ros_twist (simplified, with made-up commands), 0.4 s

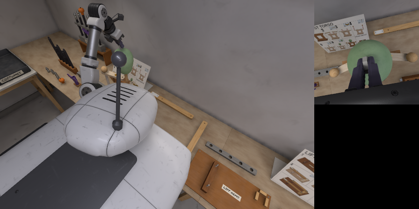R 583 443 586, 44 -1 -90, 0 -100 1, 8. Base. Camera 54 -181 1050, 51 33 -79, 59 -81 5

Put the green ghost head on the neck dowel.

twist: {linear: {x: -0.002, y: 0.008, z: -0.025}, angular: {x: 0.00, y: 0.00, z: 0.00}}
gripper: {position: 0.000}
cmd_vel: {linear: {x: 0.000, y: 0.000}, angular: {z: 0.000}}
